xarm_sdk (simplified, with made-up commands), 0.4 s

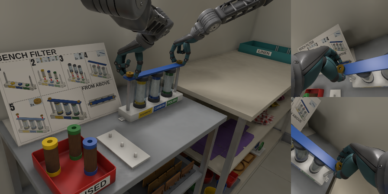R 260 -213 198, 0 -1 -100, 99 12 0, 38, tips 15 20 124, 23 74 125, 6 73 125, -10 40 66. L 261 96 198, 0 -1 -100, -94 -33 1, 39, tips 15 -20 124, 24 -73 125, 6 -73 125, -10 -40 66. Base. Camera -324 630 487, 61 -66 -44, -70 -71 9
right.set_servo_cartesian([260.2, -213.3, 197.9, 180.0, 0.8, 96.6])
right.set_gripper_position(336)
right.move_thumb(15.0, 20.4, 124.1)
right.move_index(23.5, 73.6, 125.1)
right.move_middle(5.8, 73.2, 125.3)
right.move_ring(-9.8, 40.5, 65.5)
left.set_servo_cartesian([261.0, 95.9, 197.8, 179.6, -0.7, -70.6])
left.set_gripper_position(341)
left.move_thumb(14.8, -19.9, 124.3)
left.move_index(24.0, -73.4, 125.0)
left.move_middle(5.7, -73.5, 124.7)
left.move_ring(-9.8, -40.4, 65.5)
base.move(0.0, 0.0, 0.0)

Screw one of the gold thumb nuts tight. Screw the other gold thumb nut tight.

right.set_servo_cartesian([260.8, -214.5, 198.6, 180.2, 0.3, 138.4])
right.set_gripper_position(262)
right.move_thumb(14.9, 24.4, 124.1)
right.move_index(23.5, 69.6, 125.1)
right.move_middle(5.8, 68.2, 125.3)
right.move_ring(-9.8, 40.5, 65.6)
left.set_servo_cartesian([260.6, 96.5, 197.8, 179.7, -0.2, -28.0])
left.set_gripper_position(263)
left.move_thumb(14.8, -24.9, 124.3)
left.move_index(24.0, -69.4, 125.0)
left.move_middle(6.7, -69.5, 124.7)
left.move_ring(-9.9, -40.7, 65.8)
